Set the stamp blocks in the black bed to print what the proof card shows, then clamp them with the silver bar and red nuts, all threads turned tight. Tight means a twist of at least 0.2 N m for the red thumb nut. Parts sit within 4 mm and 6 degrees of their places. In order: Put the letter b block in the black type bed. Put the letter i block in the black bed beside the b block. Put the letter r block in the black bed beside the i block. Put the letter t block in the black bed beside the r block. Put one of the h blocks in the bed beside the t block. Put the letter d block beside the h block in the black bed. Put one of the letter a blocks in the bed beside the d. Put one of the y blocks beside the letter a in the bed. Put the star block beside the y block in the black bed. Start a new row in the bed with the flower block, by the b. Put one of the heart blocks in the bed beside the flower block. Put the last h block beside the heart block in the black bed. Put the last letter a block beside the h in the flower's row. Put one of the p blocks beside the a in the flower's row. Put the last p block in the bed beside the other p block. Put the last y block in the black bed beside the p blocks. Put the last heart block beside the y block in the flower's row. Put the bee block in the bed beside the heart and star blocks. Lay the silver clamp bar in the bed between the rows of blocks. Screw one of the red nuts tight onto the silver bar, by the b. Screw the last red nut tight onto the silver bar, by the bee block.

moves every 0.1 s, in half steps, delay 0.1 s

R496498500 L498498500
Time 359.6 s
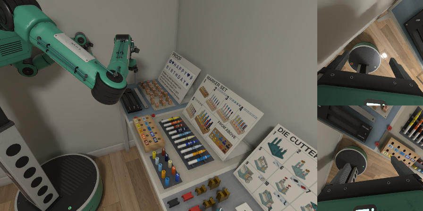C536 R456620471501600500589499455110e457576378 L374637540500600500589500455110e294616506

B501498497
R498498498 B503491491
B505483482
B508474472
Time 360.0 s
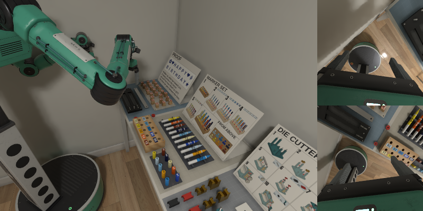C536 R459620468501600500588499453110e458576376 L378637539500600499589500454110e297616506

B510466463
B512458455
B513452448
L498498496 B514448443
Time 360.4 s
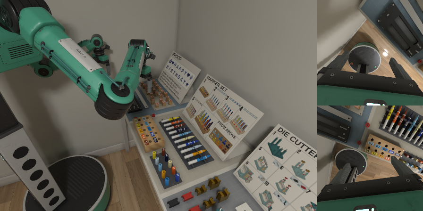C536 R480620446501600499582499443110e466576358 L409637527500600499582500443110e321616504

B515443438
B516439435
B517437433
B517437432
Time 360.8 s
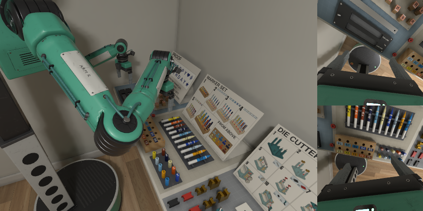C536 R506620407500600499569499428110e475575324 L451637500500600500570500428110e359616495

B516437432
B516439434
B516442437
B514446442
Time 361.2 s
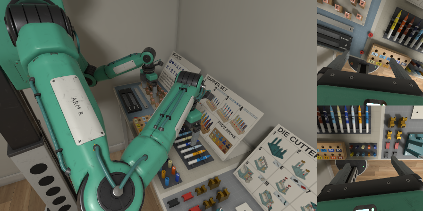C536 R527620356500600500551500414110e477575278 L495637458499600500552500414110e408616472

B513452448
B512458454
B510466462
B508473471
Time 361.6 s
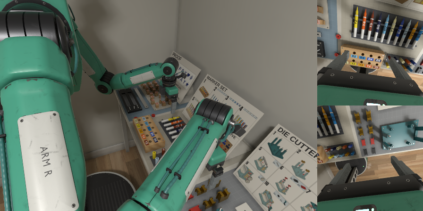C536 R533620325500600500539500408110e474576257 L514637431499600500540500408110e428616458

B506482480
B503490489
hold
hold
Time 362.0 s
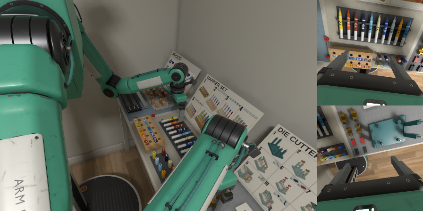C536 R534620312500600500534500406110e471576245 L521637419499600500535500406110e439616449

hold
hold
hold
hold
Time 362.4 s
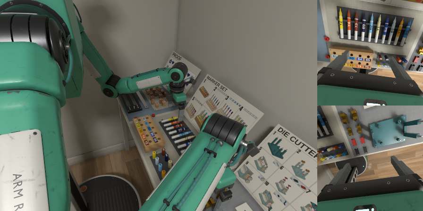C536 R534620313500600499535499406110e471576245 L521637419500600500535500406110e439616449

hold
R496496504
hold
hold
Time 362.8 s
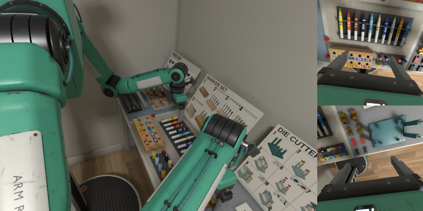C536 R534620313500600499535499406110e471576245 L521637419500600500535500406110e439616449

L498502520500490500460
L498504544500478498460
L495510578500462498460
L495514606500448500460
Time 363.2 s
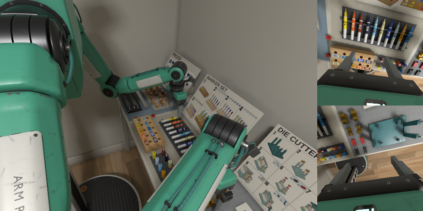C536 R534620312500600499535499406110e471576245 L521638429500600500551500414070e436617451

L495518618500442500462
L497522620500440500500
L495524618500440500500
L497524618502442498500
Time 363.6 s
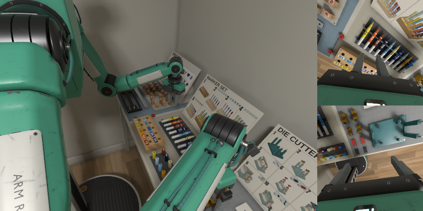C536 R534620313500600499535499406110e471576245 L520642452500600499580500440032e433618455

L497526620502442498500
L495528620500440500500e501494528
L495528620500440500500
L497530620502442498500
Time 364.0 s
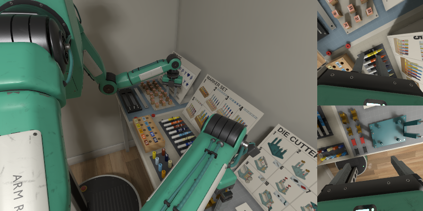C536 R534620313500600499535499406110e471575245 L520650482500600499599500488032e432618461

L497534618502442498500
L498534614502444500500
L498526588502456500500
L497516558502472498500
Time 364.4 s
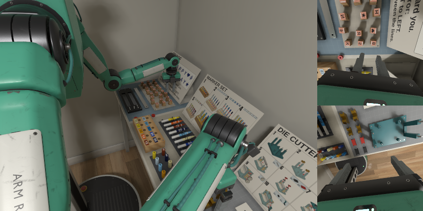C536 R534620313500600499535499406110e471575245 L519657505500600499596501528032e435615466

L498506528502486498500
hold
hold
L498500500
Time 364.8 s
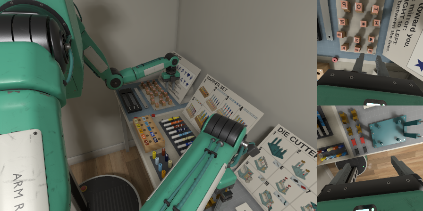C536 R534620313500600499535499406110e471575245 L519658508500600500594500534032e436614467

L498504500
L500524498
L503548492
L505564490
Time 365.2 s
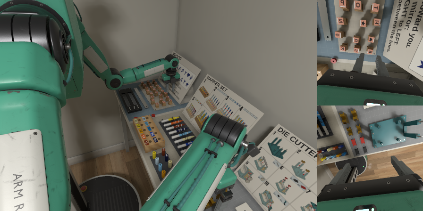C536 R534620313500600499535499406110e471575245 L520662508500600500594500533032e436614467

L505566490
L503540494
hold
hold
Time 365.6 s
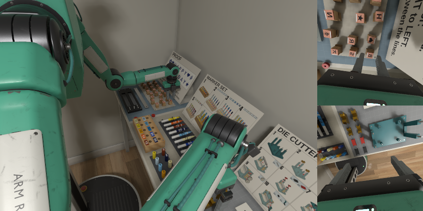C536 R534620313500600499535499406110e471575245 L521673506500600500594500533032e437615465

hold
L496500502
hold
hold
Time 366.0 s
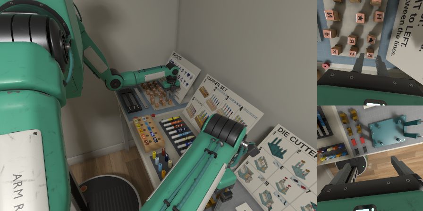C536 R534620313500600499535499406110e471575245 L521673506500600501594500533032e436615465

L496498502
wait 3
L498524502500502500500
L498544502
L498536502500502500500
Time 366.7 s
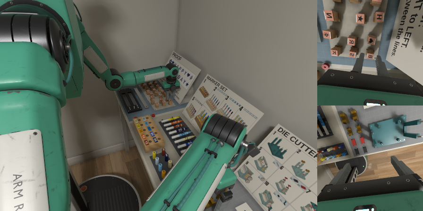C536 R534620313500600499535499406110e471575245 L520675506500600500594500533032e436615465

L500516500
L498504500
L498500500500500500468
L498498502
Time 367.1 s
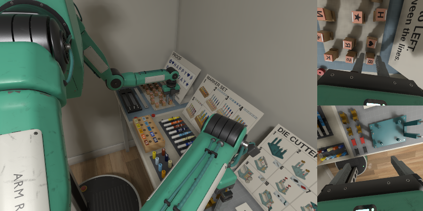C536 R534620313500600499535499406110e471575245 L520681506500600500595500532031e437614465

L498498502
hold
L498496502
L498482500
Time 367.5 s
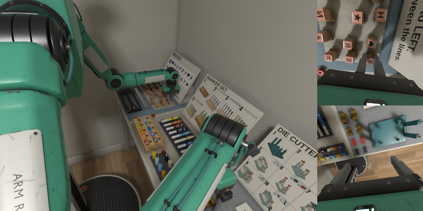C536 R534620313500600499535499406110e471575245 L520680506499600500595500532019e437614465

L498466500e495502508
L496454500e495500508
L492450499
L478466498
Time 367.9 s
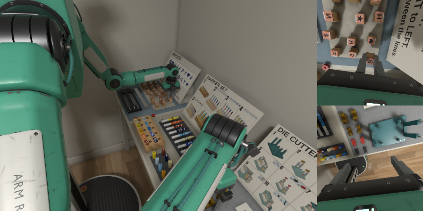C536 R534620313500600499535499406110e471576245 L520673506500600501595500532019e436615466

L458486496
L426492493498498500500
L397492489498496500500
L385494488500496500500
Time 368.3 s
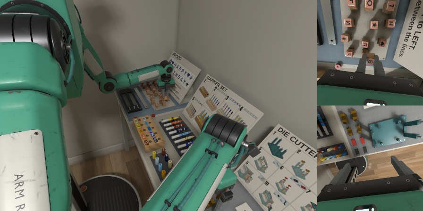C536 R534620313500600499535499406110e471575245 L508669505500600500594500533019e427618464

L385496486500496500500
L385498486
L385500488498496500500e400512477
L385504488
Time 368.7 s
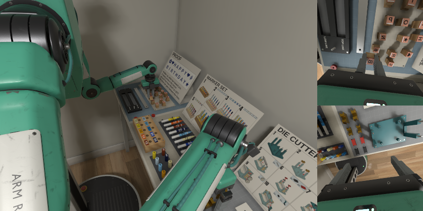C536 R534620313500600499535499406110e471575245 L483668502501600500593499536019e405624457

L385504488500496502500
L387506488500496502500
L391508488
L417506491500498500500
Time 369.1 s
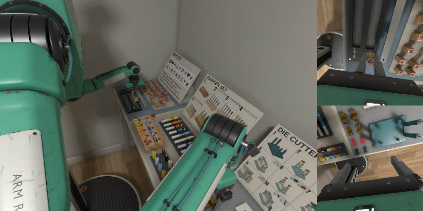C536 R534620313500600499535499406110e471576245 L458669499500600500592500538019e382624450

L446504493
L474502498
hold
L498500502
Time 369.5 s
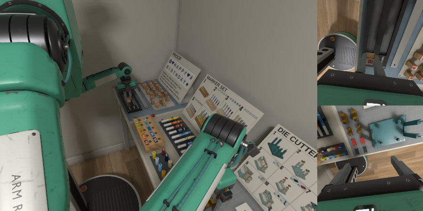C536 R534620313500600499535499406110e471576245 L448670498500600500592500539019e371622445

hold
hold
L495506506
L495514510500498500500
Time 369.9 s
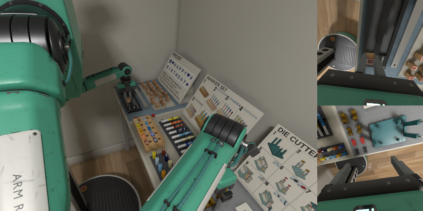C536 R534620313500600499535499406110e471576245 L448670498500600501592500539019e371622445

L497526508e499500506
L498536504e500498504
L498534502
L498528500
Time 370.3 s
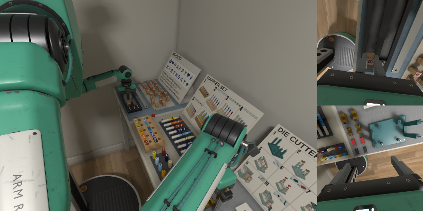C536 R534620313500600499535499406110e471576245 L447677499500600500592500540019e371622446

L498520500
L498512500
L498504496
L501500494
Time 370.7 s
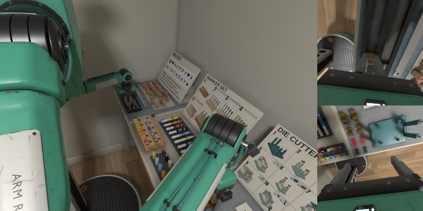C536 R534620313500600499535499406110e471576245 L447681499500600501592500540019e371622446

hold
L498500500
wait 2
L498498500498500500510
hold
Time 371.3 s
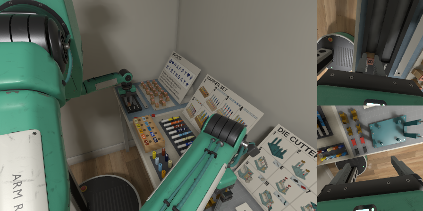C536 R534620313500600499535499406110e471576245 L448681498500600500592500540019e371622445

hold
L498500502
L498496502
L498472502
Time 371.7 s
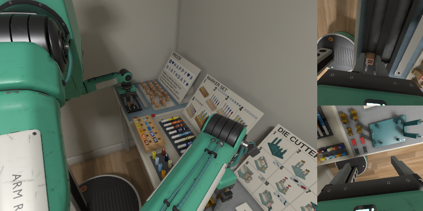C536 R534620313500600499535499406110e471576245 L448680498500600500592500540029e371622445

L500450502500498500503
L511460513500486500500
L527480531500470500500
L549490557500446500500
